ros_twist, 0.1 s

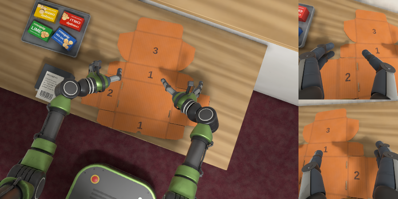R 691 -94 888, 62 27 -74, 29 -95 -10, 126, tips 0 -75 146, 12 74 147, -12 74 147. L 635 198 883, 67 0 -74, 11 -99 10, 69, tips 0 44 146, 12 -42 147, -12 -42 147. Base. Camera 378 -84 2309, 14 6 -99, 40 -92 0

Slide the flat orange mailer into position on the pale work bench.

right_twist: {linear: {x: 0.006, y: -0.004, z: -0.088}, angular: {x: 0.00, y: 0.00, z: 0.00}}
right_gripper: {position: 0.126}
right_thumb: {thumb_x: 0.000, thumb_y: 0.000, thumb_z: 0.000}
right_index: {index_x: 0.000, index_y: 0.000, index_z: 0.000}
right_middle: {middle_x: 0.000, middle_y: 0.000, middle_z: 0.000}
left_twist: {linear: {x: -0.002, y: -0.002, z: -0.086}, angular: {x: 0.00, y: 0.00, z: 0.00}}
left_gripper: {position: 0.069}
left_thumb: {thumb_x: 0.000, thumb_y: 0.000, thumb_z: 0.000}
left_index: {index_x: 0.000, index_y: 0.000, index_z: 0.000}
left_middle: {middle_x: 0.000, middle_y: 0.000, middle_z: 0.000}
cmd_vel: {linear: {x: 0.000, y: 0.000}, angular: {z: 0.00}}
